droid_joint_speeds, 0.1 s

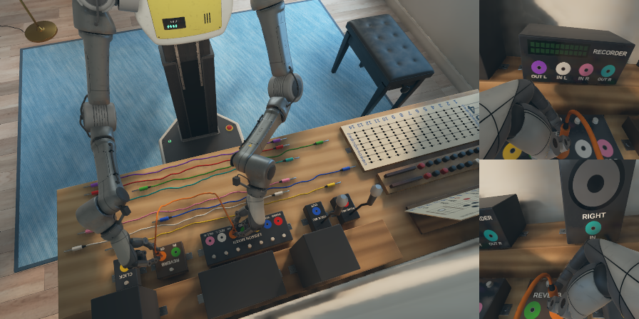R joints 22 20 -3 80 44 -55 28, 724 -272 100, 9 64 -76, 98 -20 -6, 2, tips 16 37 134, 18 62 135, 7 49 67, -11 46 60. L joints 32 15 -44 78 15 -45 81, 716 -6 98, 8 -62 -78, -97 -21 7, 1, tips 17 -39 134, 17 -63 135, 7 -48 68, -11 -47 61. Torso joints 854. Base. Camera 947 -97 1074, -44 16 -88, 28 96 4

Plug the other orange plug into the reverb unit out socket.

[0.02, -0.02, -0.01, -0.14, 0.03, 0.09, -0.08, 1.00, 0.000, 0.000, 0.000, 0.000, 0.000, 0.000, 0.000, 0.000, 0.000, 0.000, 0.000, 0.000, -0.02, -0.04, 0.00, -0.13, -0.02, 0.11, -0.02, 1.00, 0.000, 0.000, 0.000, 0.000, 0.000, 0.000, 0.000, 0.000, 0.000, 0.000, 0.000, 0.000, 0.000, 0.000, 0.000, 0.00]
